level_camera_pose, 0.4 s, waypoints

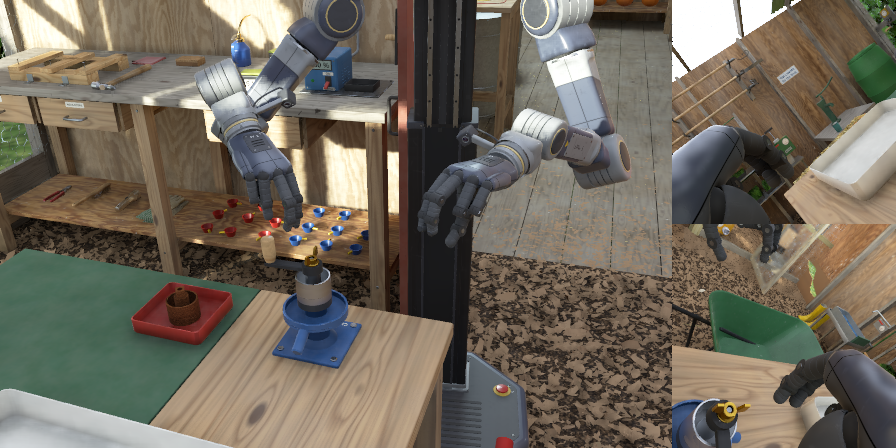R -113 487 950, 7 98 -17, 54 -18 -82, 61, tips 14 7 124, 24 79 125, 6 85 125, -10 42 61, -21 39 57. L 127 471 851, -46 76 -45, 55 64 53, 52, tips 15 -13 125, 24 -81 126, 7 -81 125, -10 -40 66, -22 -39 59. Base. Camera 723, -2 47 88, 100 5 0
R472622488507598483554482418061t500500500i500500500m500500500r500500500l500500500 L532618463454576455555564553052t500500500i500500500m500500500r500500500l500500500 B500500500

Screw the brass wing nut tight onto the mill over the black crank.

R445618496513586450527448419060t501502500i500505500m500499500r500500503l500500502 L531618463
